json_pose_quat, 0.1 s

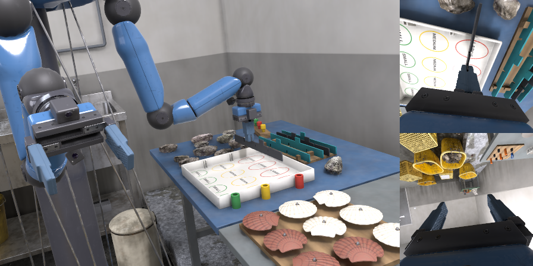R 459 -452 347, 77 -47 -43, 53 85 0, 94. L 380 442 105, 1 0 -100, 68 74 1, 3. Base. Camera 800 -798 501, -43 86 -26, 90 41 -13
{"right": {"position": [0.459, -0.452, 0.347], "rotation": [0.515, 0.231, 0.812, -0.146], "gripper": 0.094}, "left": {"position": [0.380, 0.442, 0.105], "rotation": [0.004, 0.362, 0.932, 0.002], "gripper": 0.003}, "base": [0.000, 0.000, 0.000]}

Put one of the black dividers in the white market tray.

{"right": {"rotation": [0.515, 0.231, 0.812, -0.145]}, "left": {"position": [0.355, 0.389, 0.100], "rotation": [0.008, 0.365, 0.931, -0.005], "gripper": 0.000}}
